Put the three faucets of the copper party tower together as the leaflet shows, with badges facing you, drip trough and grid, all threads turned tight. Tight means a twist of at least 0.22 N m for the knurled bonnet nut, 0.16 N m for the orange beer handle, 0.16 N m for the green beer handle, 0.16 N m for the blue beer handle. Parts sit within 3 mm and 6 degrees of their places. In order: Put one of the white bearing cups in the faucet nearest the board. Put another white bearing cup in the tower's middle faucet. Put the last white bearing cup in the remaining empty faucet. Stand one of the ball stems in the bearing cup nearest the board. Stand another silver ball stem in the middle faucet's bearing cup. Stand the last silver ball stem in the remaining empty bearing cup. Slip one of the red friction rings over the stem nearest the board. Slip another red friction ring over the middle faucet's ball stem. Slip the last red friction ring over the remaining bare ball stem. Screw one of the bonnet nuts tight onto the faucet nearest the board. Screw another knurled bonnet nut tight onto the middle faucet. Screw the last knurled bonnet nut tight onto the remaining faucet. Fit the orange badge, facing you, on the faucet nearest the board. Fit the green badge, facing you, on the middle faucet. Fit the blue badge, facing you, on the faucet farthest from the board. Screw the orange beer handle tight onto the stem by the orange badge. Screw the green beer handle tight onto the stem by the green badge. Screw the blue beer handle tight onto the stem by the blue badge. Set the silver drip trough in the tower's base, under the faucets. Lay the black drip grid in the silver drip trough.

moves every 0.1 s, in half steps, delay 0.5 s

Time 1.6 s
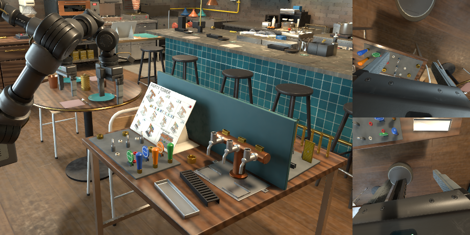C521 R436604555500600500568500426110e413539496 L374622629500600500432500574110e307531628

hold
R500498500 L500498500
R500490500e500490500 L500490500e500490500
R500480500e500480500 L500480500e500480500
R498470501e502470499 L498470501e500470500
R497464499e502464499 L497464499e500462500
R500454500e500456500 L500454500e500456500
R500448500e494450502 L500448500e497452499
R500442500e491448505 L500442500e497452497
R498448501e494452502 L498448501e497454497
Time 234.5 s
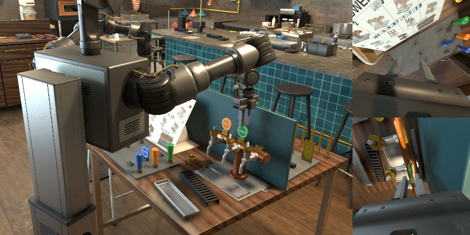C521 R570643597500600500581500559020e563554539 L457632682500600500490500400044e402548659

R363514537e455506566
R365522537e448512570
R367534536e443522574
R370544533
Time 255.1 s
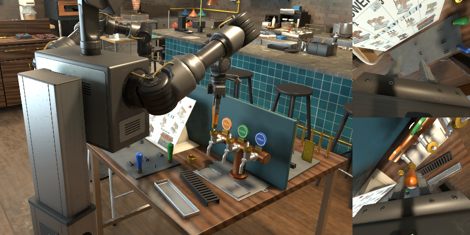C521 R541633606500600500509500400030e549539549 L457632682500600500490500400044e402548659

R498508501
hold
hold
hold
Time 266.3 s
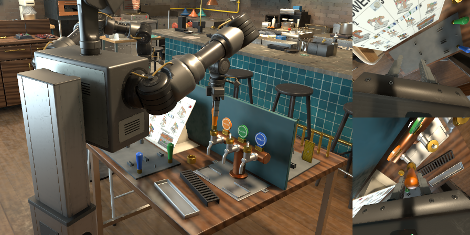C521 R540636606500600500508500400031e550540550 L457632682500600500490500400044e402548659

R501500502500630500500
R501500502500632500500
R501500502500630500500e511520496
R501500502500630500500
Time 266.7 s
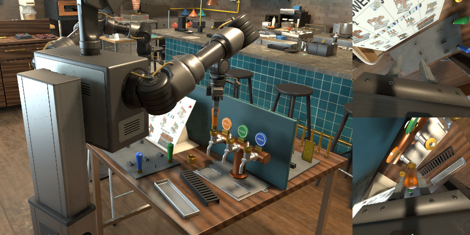C521 R540636606500600500488500401030e550541550 L457632682500600500490500400044e402548659

R501500502500630500500e502504499
R502500499500630500500
R500500500500630500500e497492499
R502500499500630500500
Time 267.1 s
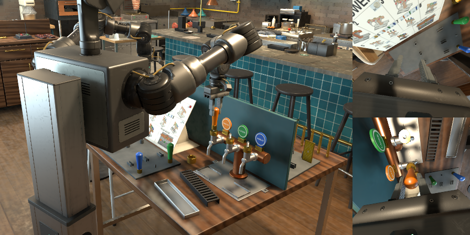C521 R540636606500600500415500447030e553546550 L457632682500600500490500400044e401548659

R500500500499628498500e496492501
R500500500500628500500
R500500500500630500500e498496501
R500500500500632500500e498498501
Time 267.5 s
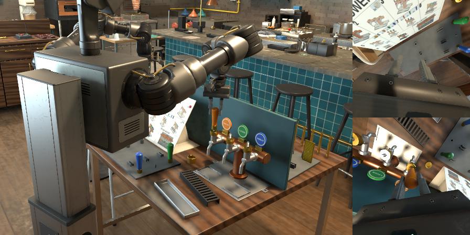C521 R540636606500600500405500533030e554548549 L457632682500600500490500400044e402548659

R500500500499630498500e498498501
R500500500500628500500e500500500
R500500500500628500500
R500500500500630500500e497498503
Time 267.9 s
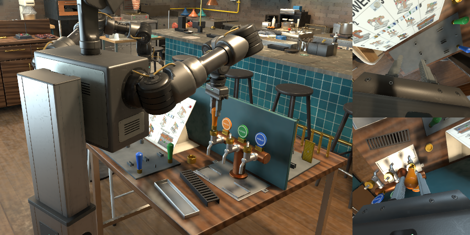C521 R540636606500600500455500589030e554548549 L457632682500600500490500400044e401547659

R500500500500630500500
R500500500500630500500e494492502
R500500500498622501510
R500500500500580500509
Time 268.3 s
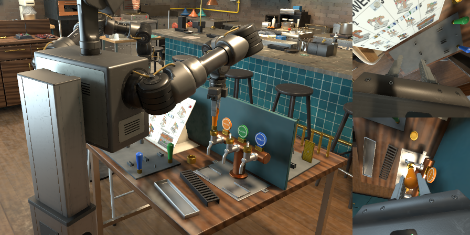C521 R540636606500600500552500586030e554548549 L457632682500600500490500400044e401548659

R500500500500534500500
R500500500
R497500499500492500500
R497500499500450500500e494484500
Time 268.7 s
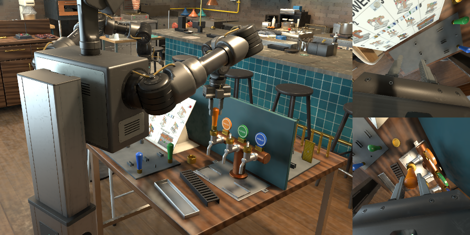C521 R540636606500600500599500514030e554548549 L457632682500600500490500400044e402548659

R500500500500404500500
R502498499500376500500
R500498500500370500500e487476500
R500500500500370500500
